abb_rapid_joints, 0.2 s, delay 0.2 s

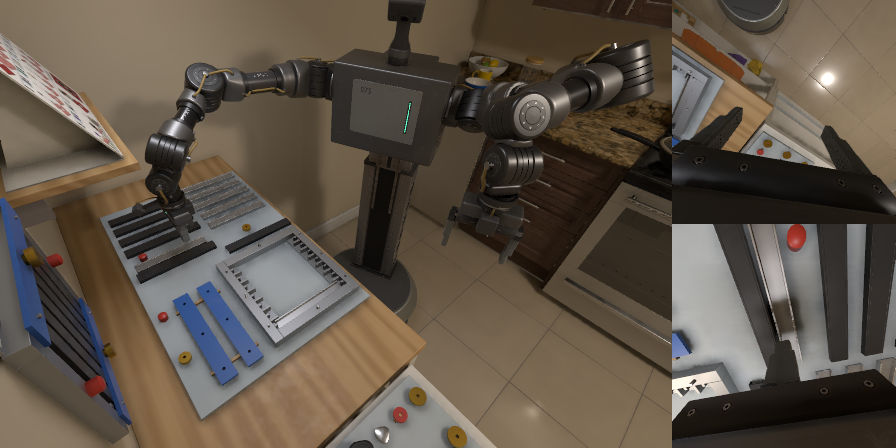R joints 99 33 -127 61 -65 22 -34, 629 -416 917, 0 0 -100, -43 -90 0, 0. L joints 133 38 -131 102 -72 30 147, 517 344 1120, 0 0 -100, 0 100 0, 110. Torso joints 757. Base. Camera 1106 262 1621, -69 -28 -66, -41 91 4
T_ROB_R: MoveAbsJ [99.4,32.5,-127.1,61.3,-65.0,21.9,-33.8], vmax, fine, tool0;
T_ROB_R: g_MoveTo 0.0;
T_ROB_L: MoveAbsJ [133.2,38.0,-130.7,102.0,-72.2,29.7,146.7], vmax, fine, tool0;
T_ROB_L: g_MoveTo 110.0;
Set_torso [756.7];
Set_base [0.0,0.0,0.0];

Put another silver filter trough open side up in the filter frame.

T_ROB_R: MoveAbsJ [97.8,32.6,-127.3,59.9,-63.7,21.6,-34.6], vmax, fine, tool0;
T_ROB_L: MoveAbsJ [133.1,37.9,-130.7,101.9,-72.2,29.7,146.6], vmax, fine, tool0;
Set_base [0.2,0.0,0.0];
